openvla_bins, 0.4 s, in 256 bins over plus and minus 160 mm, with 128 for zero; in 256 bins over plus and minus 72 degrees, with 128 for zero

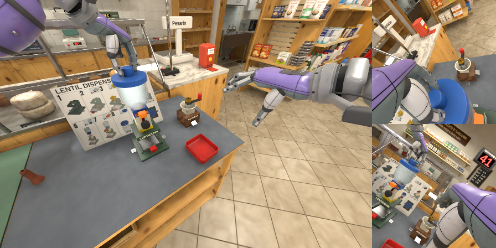R 148 -51 332, -31 43 85, -57 -80 19, 96, tips 15 -12 123, 21 106 124, 4 106 125, -13 107 122. L -189 -175 396, 0 76 65, -34 61 -71, 38, tips 15 -19 124, 25 -72 126, 6 -72 125, -10 -41 58. Base. Head 0 41. Camera 498, 0 -75 -66

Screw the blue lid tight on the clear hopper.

128 128 128 128 128 128 255 128 128 128 128 128 128 128 128 128 128 128 128 128 127 128 128 69 77 105 128 127 128 127 129 128 128 128 128 128 128 131 128 128 128 128 128
